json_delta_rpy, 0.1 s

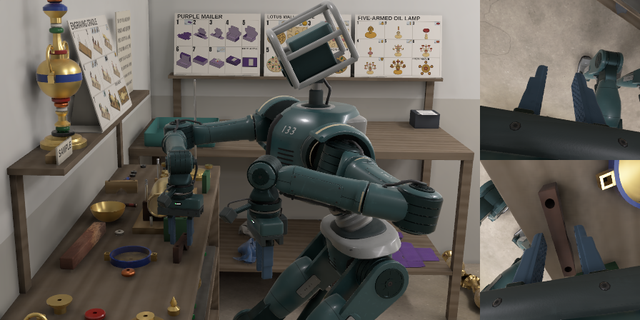R 399 34 792, -1 0 -100, 92 -40 0, 34. L 279 401 862, -1 0 -100, 1 -100 0, 30. Base. Camera 621 1588 1420, -23 -94 -25, -97 23 1

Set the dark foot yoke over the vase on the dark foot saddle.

{"right": {"position": {"x": -0.1, "y": -0.3, "z": -0.8}, "rotation": {"roll": 0.2, "pitch": -0.4, "yaw": 0.0}, "grip": 0.00}}
